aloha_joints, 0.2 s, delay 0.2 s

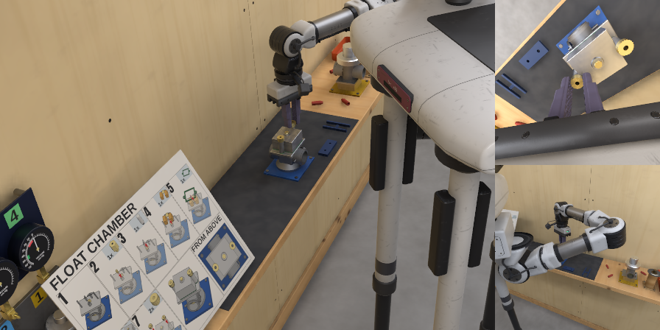R joints 20 109 -74 128 -66 90 89, 473 265 123, 0 0 -100, -37 93 0, 17. Torso joints 576. Base. Camera -895 642 1004, 80 -14 -58, -25 -96 -10
[0.346, 1.902, -1.296, 2.229, -1.145, 1.578, 1.552, 0.15, 0.576, 0.000, 0.000, 0.000]

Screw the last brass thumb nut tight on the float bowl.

[0.358, 1.940, -1.310, 2.227, -1.120, 1.544, 2.534, 0.00, 0.576, 0.000, 0.000, 0.000]
